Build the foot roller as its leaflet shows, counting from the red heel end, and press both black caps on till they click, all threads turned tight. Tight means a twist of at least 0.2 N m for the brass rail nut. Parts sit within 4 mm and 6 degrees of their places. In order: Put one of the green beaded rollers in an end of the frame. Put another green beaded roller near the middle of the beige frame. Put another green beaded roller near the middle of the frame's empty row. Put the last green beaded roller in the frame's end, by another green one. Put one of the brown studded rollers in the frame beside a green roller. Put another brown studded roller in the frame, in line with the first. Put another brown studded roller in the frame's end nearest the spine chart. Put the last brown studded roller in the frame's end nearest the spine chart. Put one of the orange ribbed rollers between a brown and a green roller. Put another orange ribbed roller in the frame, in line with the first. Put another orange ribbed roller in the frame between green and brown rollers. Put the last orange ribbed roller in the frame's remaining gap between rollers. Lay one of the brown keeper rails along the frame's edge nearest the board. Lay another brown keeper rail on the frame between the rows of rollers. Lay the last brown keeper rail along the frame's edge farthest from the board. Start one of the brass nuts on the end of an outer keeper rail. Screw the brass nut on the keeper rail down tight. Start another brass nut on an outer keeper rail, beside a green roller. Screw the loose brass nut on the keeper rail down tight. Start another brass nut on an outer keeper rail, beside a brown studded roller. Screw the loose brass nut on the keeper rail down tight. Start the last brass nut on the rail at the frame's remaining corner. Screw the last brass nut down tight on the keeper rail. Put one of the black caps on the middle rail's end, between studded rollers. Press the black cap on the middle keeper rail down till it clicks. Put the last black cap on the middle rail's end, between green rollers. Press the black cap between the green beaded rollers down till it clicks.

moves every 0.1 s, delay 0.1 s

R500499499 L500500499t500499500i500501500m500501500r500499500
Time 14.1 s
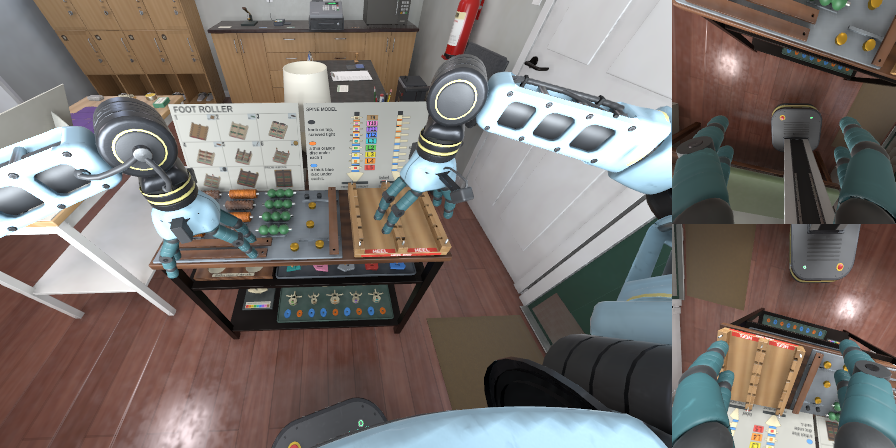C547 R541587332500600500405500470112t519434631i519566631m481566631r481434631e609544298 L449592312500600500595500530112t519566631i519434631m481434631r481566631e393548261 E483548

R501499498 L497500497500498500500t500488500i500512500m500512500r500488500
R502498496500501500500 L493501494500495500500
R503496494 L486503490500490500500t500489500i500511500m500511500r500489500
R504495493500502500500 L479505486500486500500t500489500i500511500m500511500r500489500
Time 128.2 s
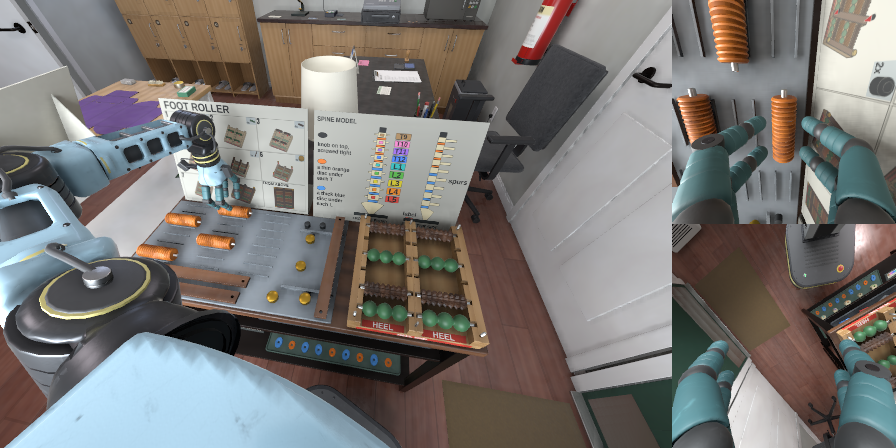C548 R603575246500600500426500567112t519434631i519566631m481566631r481434631e619549177 L423624379500600500516500599036t519526631i519474631m481474631r481526631e401556307 E533549

hold
hold
hold
L501499499
hold
hold
L501499499
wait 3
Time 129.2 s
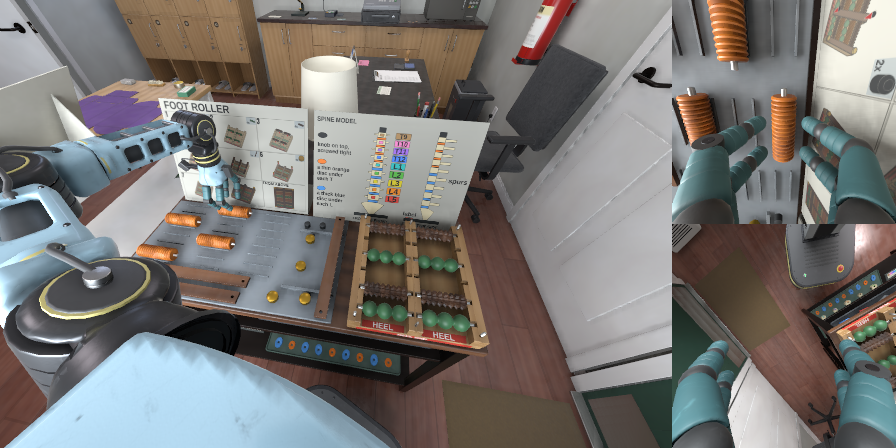C548 R603575246500600500426500567112t519434631i519566631m481566631r481434631e619549177 L424624380500600500516500599036t519526631i519474631m481474631r481526631e401556307 E533549

L502510498502500500500t500503500i500498500m500498500r500503500
L504521497505500499500
L504524497506500499500t500502500i500498500
L502520497507500499500
L501513497507500499500
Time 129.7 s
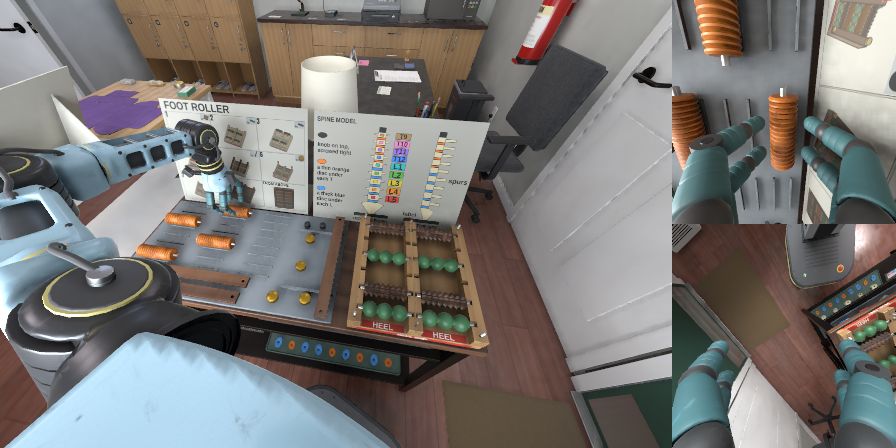C548 R603575246500600500426500567112t519434631i519566631m481566631r481434631e619549176 L425630379501600505516495599040t519528631i519472631m481472631r481528631e400556306 E533549

L500506498507500499500
hold
L500500499
L500500499
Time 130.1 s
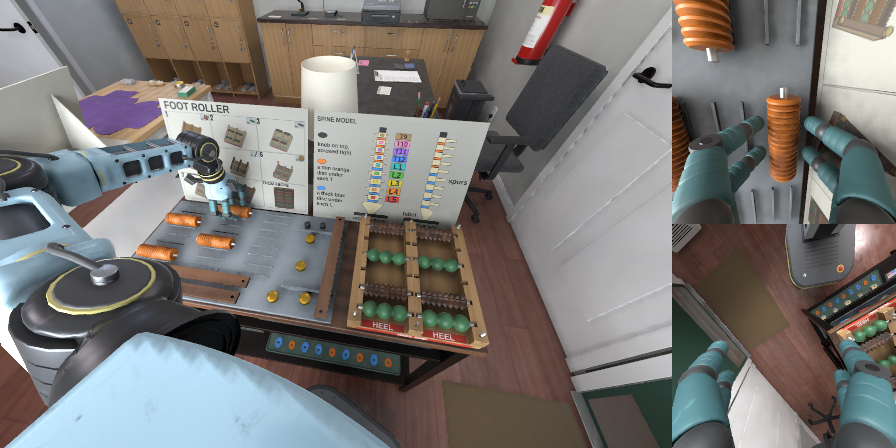C548 R603575246500600500426500567112t519434631i519566631m481566631r481434631e619549177 L425633379502599511516488598040t519528631i519472631m481472631r481528631e399555304 E533549

hold
hold
hold
Lt500495500i500505500m500504500r500495500
hold
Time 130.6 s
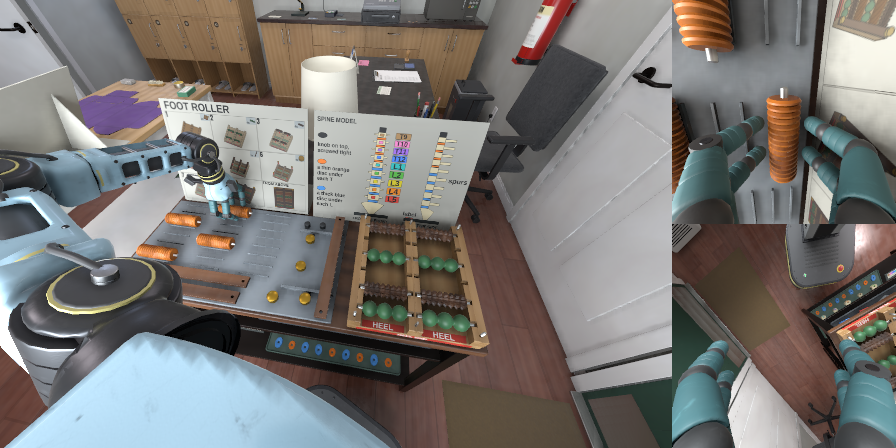C548 R603575246500600500426500567112t519434631i519566631m481566631r481434631e619549177 L425633379502599512516488598036t519526631i519474631m481474631r481527631e399555304 E533549

Lt500495500i500505500m500504500r500495500
Lt500495500i500505500m500504500r500495500
Lt500498500i500501500m500504500r500495500
Li500503499m500502499r500497499
Lt500494498i500510497m500508498r500492497
L500498499t500490497i500516495m500514496r500486495
L500488499t500489496i500517494m500516495r500484494
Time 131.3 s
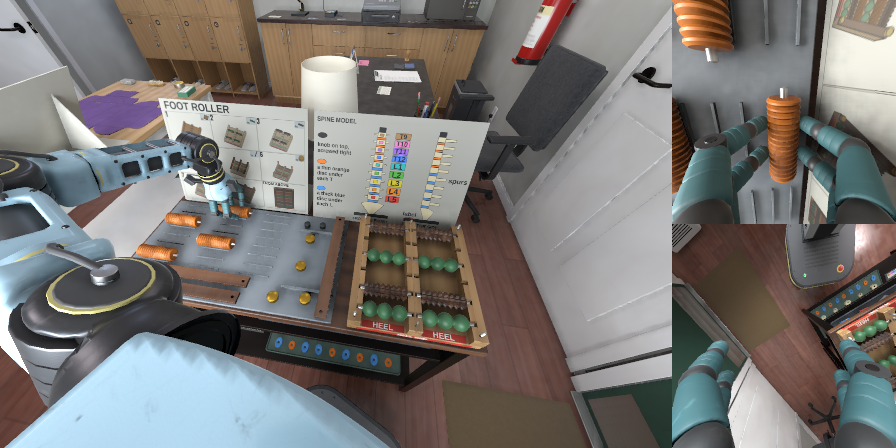C548 R603575246500600500426500567112t519434631i519566631m481566631r481434631e619549177 L425633379502599512516488598029t519522631i519477631m481477631r481522631e399555304 E533549

L501475499499500500500m500516495
L507460497498500500500r500485495
L516451495497500500500
L532459490
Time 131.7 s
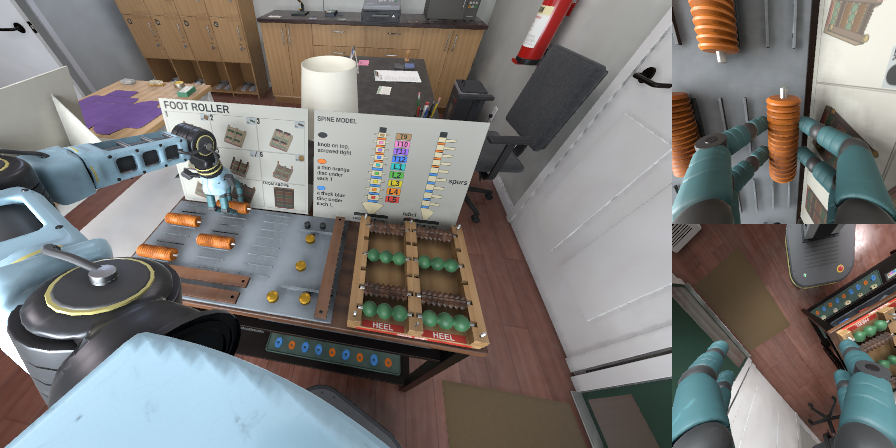C548 R603575246500600500426500567112t519434631i519566631m481566631r481434631e619549177 L426624379502599510516490598028t519522630i519477631m481477631r481522630e398553303 E533549

L548472485497500501500
L560486482
L566494481497500500500
L567498480497500500500
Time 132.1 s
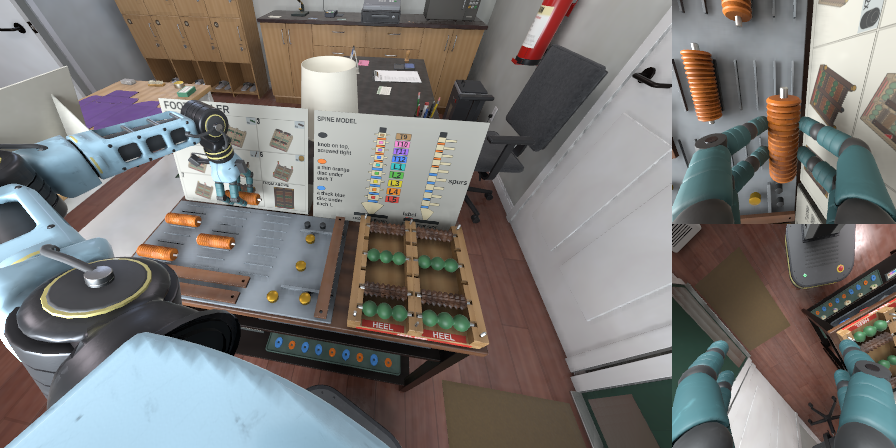C548 R603575246500600500426500567112t519434631i519566631m481566631r481434631e619549177 L442615374501600508516492598028t519522630i519477631m481477631r481522630e401555307 E533549

L567499479497500500500
L567499479497500500500
L567499479
L566499480497500500500e533513530
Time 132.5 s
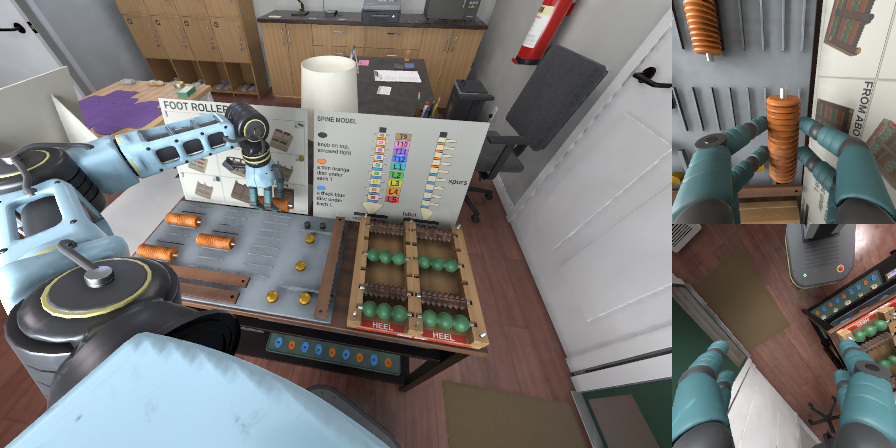C548 R603575246500600500426500567112t519434631i519566631m481566631r481434631e619549177 L465615368500600504516496599028t519522630i519477631m481477631r481522630e408560316 E533549

L566499480
L566499480497501500500
L567499480
L567499480
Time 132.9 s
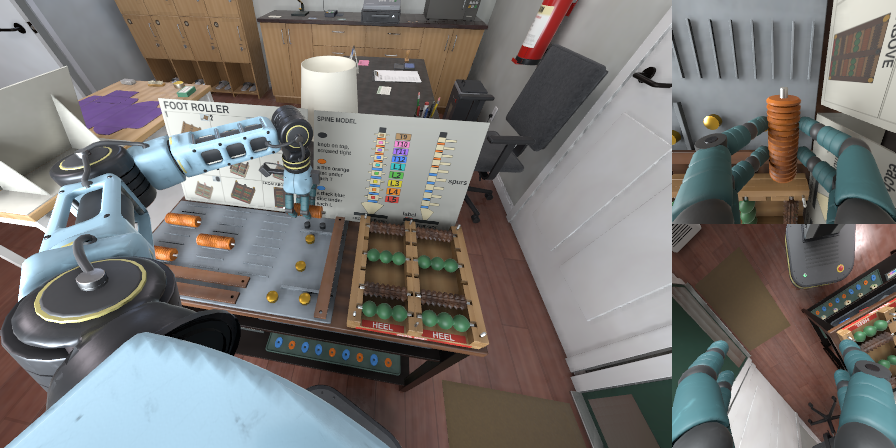C548 R603575246500600500426500567112t519434631i519566631m481566631r481434631e619549176 L488615361500600501516499599028t519522630i519477631m481477631r481522630e422564326 E533549

L566499479499500499500
L566499479
L566499479
L566499479
